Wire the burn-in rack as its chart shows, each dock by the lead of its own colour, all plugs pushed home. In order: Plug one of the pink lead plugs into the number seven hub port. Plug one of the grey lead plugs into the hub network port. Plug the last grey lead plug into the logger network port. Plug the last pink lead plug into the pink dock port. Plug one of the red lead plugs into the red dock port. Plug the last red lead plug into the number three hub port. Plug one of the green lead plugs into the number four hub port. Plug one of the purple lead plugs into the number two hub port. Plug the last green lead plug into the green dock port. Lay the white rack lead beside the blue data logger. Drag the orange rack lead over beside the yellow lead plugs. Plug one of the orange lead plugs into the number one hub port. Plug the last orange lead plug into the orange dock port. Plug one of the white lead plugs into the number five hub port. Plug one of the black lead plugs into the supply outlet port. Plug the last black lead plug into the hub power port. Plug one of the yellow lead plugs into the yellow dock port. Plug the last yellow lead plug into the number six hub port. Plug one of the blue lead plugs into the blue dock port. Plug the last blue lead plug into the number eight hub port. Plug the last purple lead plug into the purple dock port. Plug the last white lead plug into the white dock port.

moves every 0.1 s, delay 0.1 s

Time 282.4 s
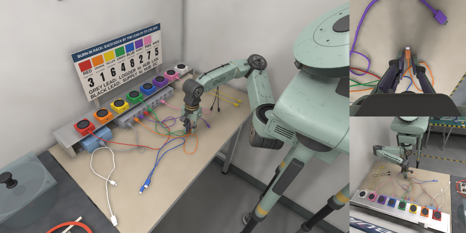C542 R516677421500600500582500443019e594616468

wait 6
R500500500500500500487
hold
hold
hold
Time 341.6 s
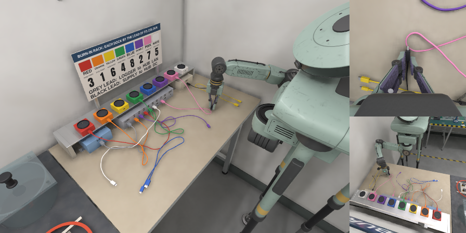C542 R551675469500600501406500535010e640629455

R493481498500515500500
R490485497500518500500
R489490496500518500500e490484501
R489493496499518500500
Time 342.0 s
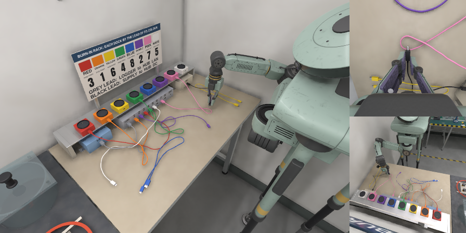C542 R548668469500600501416499554010e637623455

R490494497499517500500
R490495497500517500500
R489495497500518500500e491485500
R489496497500518500500
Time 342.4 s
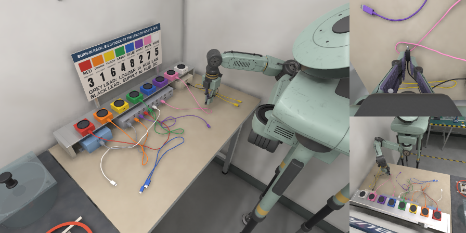C542 R544666467500600500432500574010e633618456

R488497498500517500500
R487497498500518500500
R487497498500518501500
R487498499500518501500e489497504
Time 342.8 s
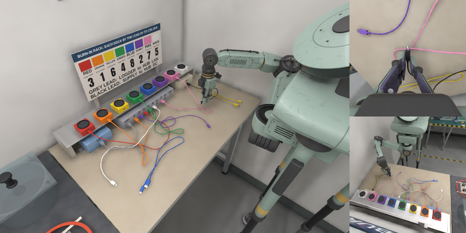C542 R538664466500600500454500589010e628613456

R488499501500518500500e488504508
R487500502500518500500
R485500502500517500500
R484501502500517500500
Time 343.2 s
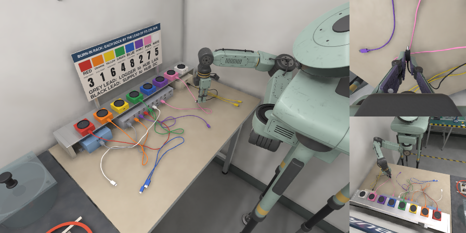C542 R533664467500600500479500598010e623612459

R484501504501518500500e485501506
R485502505501518500500e485509509
R485503506500518500500
R484503506500518500500
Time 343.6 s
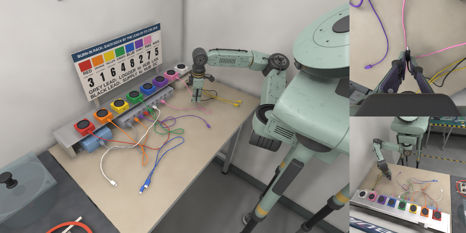C542 R526664468500600500505500600010e617613461

R483503507500518500500
R483503507500518501500
R483503509500518501500e484504505
R481504511501518500500e480510508
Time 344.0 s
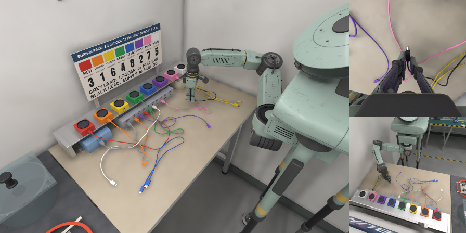C542 R519666471500600500531500595010e610612463

R479506514500517499500
R475509518500516499500
R474510523500515499500
R472511525500514499500
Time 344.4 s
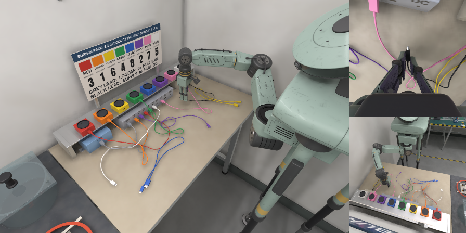C542 R512668477501600499551500586010e600615467

R474511523500511499500e469506503
R479509518500506500500
R484505514500503500500
R491502508
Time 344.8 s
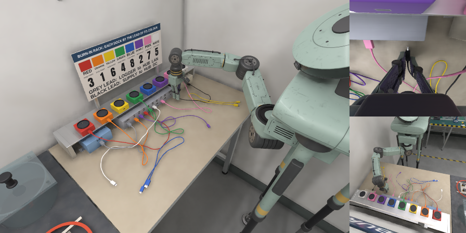C542 R500673487503600497564500577010e587618468

R496500503
R497500501
R497499501
R498500501
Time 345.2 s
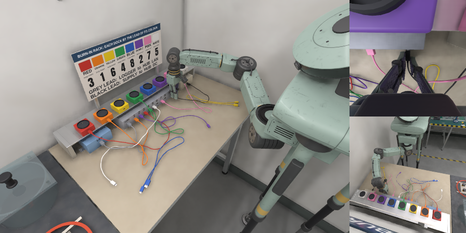C542 R498673489503600498565500576010e584619468

hold
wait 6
R499500501
hold
R499500501
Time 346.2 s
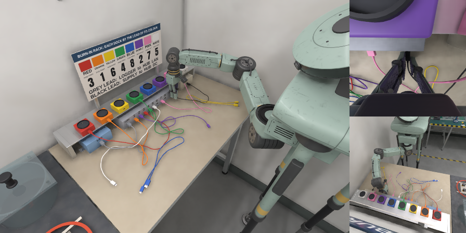C542 R497673489503600498565500576010e583619468

R499499501
R499500501
R498500502
hold
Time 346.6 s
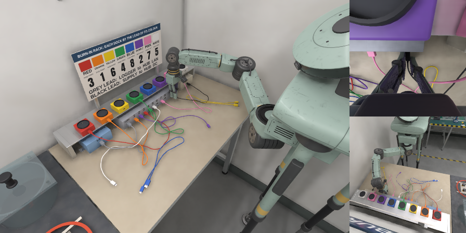C542 R497673489503600498565500576010e583619468

hold
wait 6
R498502502
hold
hold
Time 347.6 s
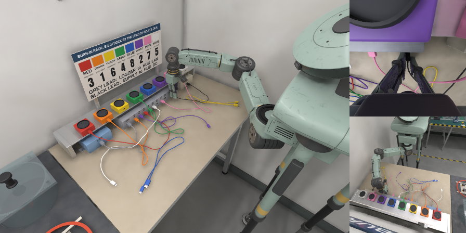C542 R497672490503600498565500576010e582620468

R498503502
hold
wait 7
R498503502
R496503503
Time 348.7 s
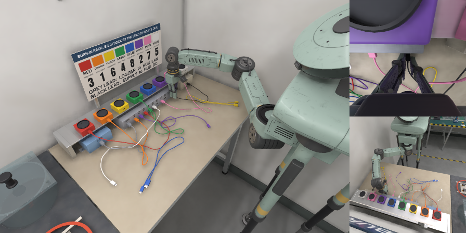C542 R497672490503600498565500576010e582620468

R495503504e496498499
R495502505
R495502505
R496502504
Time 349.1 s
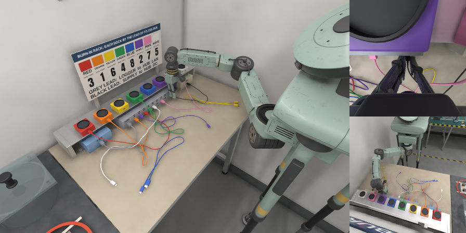C542 R496672491503600497564500576010e580619468

R495502504
R495502505
hold
hold
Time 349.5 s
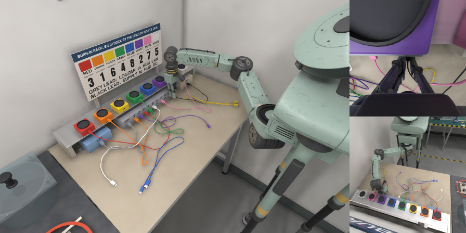C542 R496672491504600496564500577010e579619468

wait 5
R496502504
R498502503
R499501501
R500501500
R501502499
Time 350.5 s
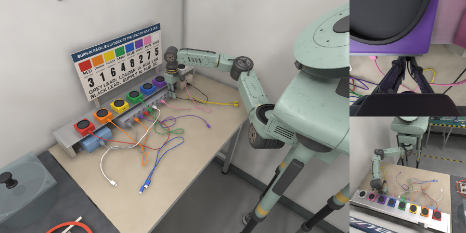C542 R496672491504600497564500577010e580619468

R502502498
hold
hold
hold
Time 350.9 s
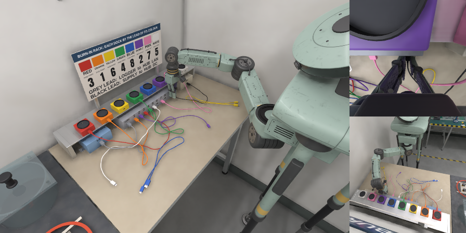C542 R496673491502600498565500576010e581619468

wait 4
R502501498499500499514
R502501498499500499512
hold
hold
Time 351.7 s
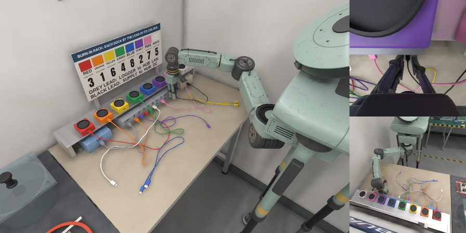C542 R496673490503600498565500576022e582619468

hold
hold
R501488499
R504476498500501500500
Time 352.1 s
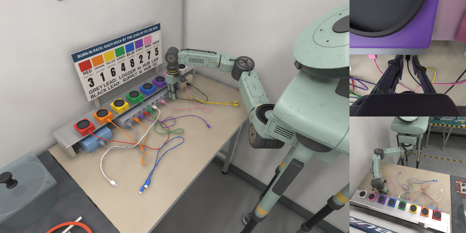C542 R496673490503600497565500576022e581619468

R511470498501506500500e510482495
R518472498500512500500
R522479499500516501500
R524488499500518501500
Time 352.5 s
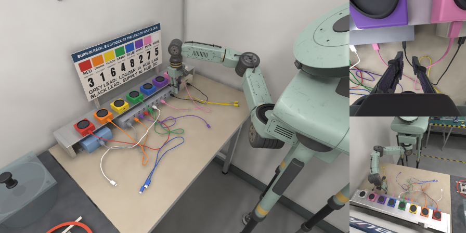C542 R501661489502600498573500568022e585613467

R524493499500519500500e524490495
R524495499500520500500
R523495499500519500500e522498497
R523496499500518500500e522505500
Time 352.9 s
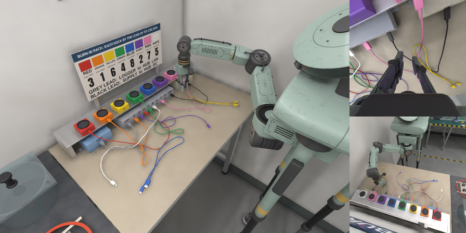C542 R512658489501600498589500545022e596609465

R523496499500518500500
R522497498500519500503
R524497498500519499500
R524497499500519499500
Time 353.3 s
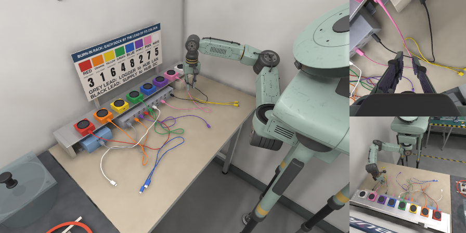C542 R521656488500600499598500519024e606610463

R523497499501518500495e521501494
R523498498501519500500e522508497
R524499498500518500500
R524499498500518500500
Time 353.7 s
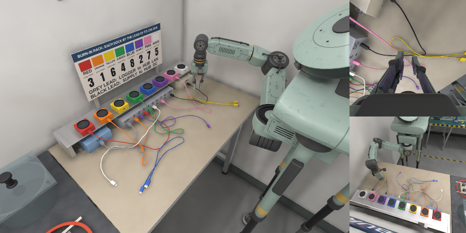C542 R531655487500600500600500492021e615610461

R523501498500519499500
R522503499500519499500
R523505500499519500500
R525505499499518500500
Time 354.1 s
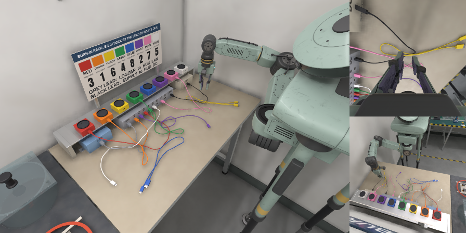C542 R541656486500600500594500465020e624609457

R525504498500518500500
R524504498500519500500
R523505498500519500500e519509492
R523507498500519500500
